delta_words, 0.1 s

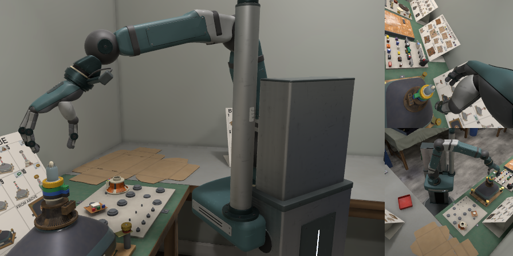R -298 168 629, -2 100 -1, -91 -2 -42, 53, tips 15 13 124, 24 80 126, 6 80 125. Base. Camera 473, 0 21 98, 100 0 0

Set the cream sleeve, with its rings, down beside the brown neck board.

R right 2 down 24 near 23 ccw 2 open 1t500500500i500500500m500500500 B500500500
